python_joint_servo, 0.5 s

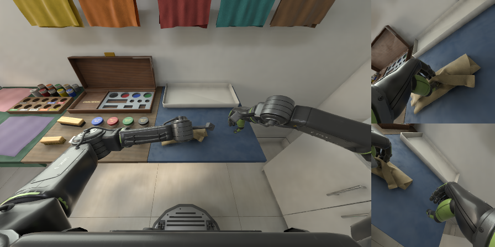R joints 75 64 -77 127 -126 71 -124, 449 -214 904, 0 0 -100, 98 18 0, 24, tips 15 27 124, 21 67 125, 4 66 125, -13 67 122, -28 68 109. L joints 62 18 -81 110 20 -99 88, 475 10 834, 12 1 -99, -98 -13 -12, 4, tips 16 -40 122, 21 -58 124, 4 -58 124, -13 -56 122, -28 -57 109. Torso joints 363. Base. Head 0 49. Camera 100 -1 1329, 66 0 -75, 0 -100 0
right.servo_j([1.312, 1.115, -1.346, 2.213, -2.191, 1.239, -2.172])
right.gripper.move(0.024)
right.move_thumb(0.015, 0.027, 0.124)
right.move_index(0.021, 0.067, 0.125)
right.move_middle(0.004, 0.066, 0.125)
right.move_ring(-0.013, 0.067, 0.122)
right.move_little(-0.028, 0.068, 0.109)
left.servo_j([1.086, 0.320, -1.409, 1.915, 0.353, -1.730, 1.536])
left.gripper.move(0.004)
left.move_thumb(0.016, -0.040, 0.122)
left.move_index(0.021, -0.058, 0.124)
left.move_middle(0.004, -0.058, 0.124)
left.move_ring(-0.013, -0.056, 0.122)
left.move_little(-0.028, -0.057, 0.109)
torso.move(0.363)
base.move(0.000, 0.000, 0.000)
head.move(0.002, 0.850)

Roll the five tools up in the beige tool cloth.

right.move_thumb(0.015, 0.028, 0.124)
right.move_middle(0.004, 0.067, 0.125)
right.move_little(-0.027, 0.068, 0.109)
left.servo_j([1.084, 0.321, -1.410, 1.913, 0.355, -1.728, 1.536])
left.gripper.move(0.000)
left.move_thumb(0.016, -0.043, 0.122)
left.move_index(0.021, -0.053, 0.124)
left.move_middle(0.004, -0.056, 0.125)
left.move_ring(-0.013, -0.054, 0.122)
left.move_little(-0.027, -0.057, 0.109)
